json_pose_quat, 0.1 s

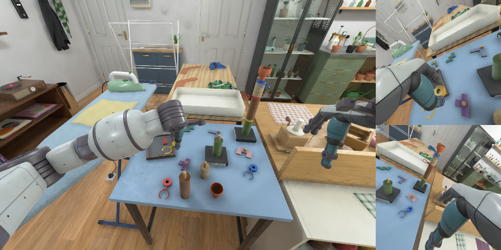R 647 -248 1069, 0 0 -100, 100 0 0, 119, tips 21 -14 152, 30 130 154, 6 130 155. L 682 229 902, -1 1 -100, -87 -49 1, 32, tips 21 -32 153, 33 -86 154, 10 -83 154. Head 18 38. Camera 224 27 1388, 75 24 -61, 31 -95 0
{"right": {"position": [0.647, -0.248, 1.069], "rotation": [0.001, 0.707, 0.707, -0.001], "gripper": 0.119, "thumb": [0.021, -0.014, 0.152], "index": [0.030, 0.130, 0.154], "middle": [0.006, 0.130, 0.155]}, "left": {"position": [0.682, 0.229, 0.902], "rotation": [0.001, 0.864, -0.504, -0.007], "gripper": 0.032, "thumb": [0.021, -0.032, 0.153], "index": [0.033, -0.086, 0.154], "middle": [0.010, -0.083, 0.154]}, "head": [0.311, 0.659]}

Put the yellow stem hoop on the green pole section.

{"right": {"position": [0.647, -0.249, 1.070], "rotation": [0.000, 0.707, 0.707, 0.000]}, "left": {"position": [0.705, 0.183, 0.927], "rotation": [0.003, 0.817, -0.577, -0.004], "gripper": 0.016, "thumb": [0.020, -0.045, 0.150], "index": [0.033, -0.085, 0.154], "middle": [0.009, -0.073, 0.151]}}
